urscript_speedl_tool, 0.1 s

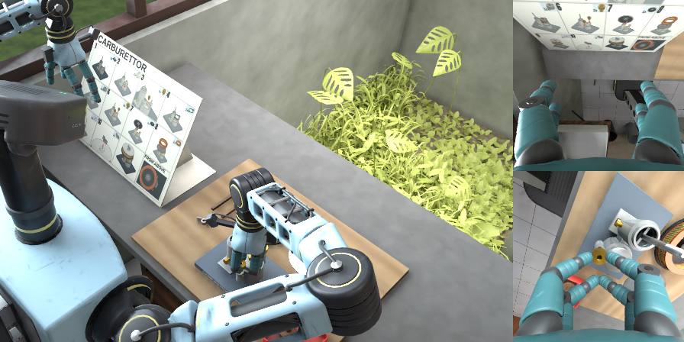R 25 945 710, 0 100 0, 25 0 97, 16, tips 18 -15 130, 19 17 130, -19 7 127, -19 -6 127. L -393 779 1077, 0 100 0, 73 0 -69, 112, tips 19 66 131, 19 -66 131, -19 -66 131, -19 66 131. Base. Camera 1054, 3 69 72, 100 -4 0

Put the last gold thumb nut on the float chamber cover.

speedl(in_tool([0.004, 0.004, 0.006, 0.00, 0.00, 0.00]), a=5) # right
rq_move(252) # right
set_thumb([0.000, 0.000, 0.000]) # right
set_index([0.000, 0.000, 0.000]) # right
set_middle([0.000, 0.000, 0.000]) # right
set_ring([0.000, 0.000, 0.000]) # right
speedl(in_tool([0.000, 0.000, 0.000, 0.00, 0.00, 0.00]), a=5) # left
rq_move(0) # left
set_thumb([0.000, 0.000, 0.000]) # left
set_index([0.000, 0.000, 0.000]) # left
set_middle([0.000, 0.000, 0.000]) # left
set_ring([0.000, 0.000, 0.000]) # left
set_base([0.000, 0.000, 0.00])
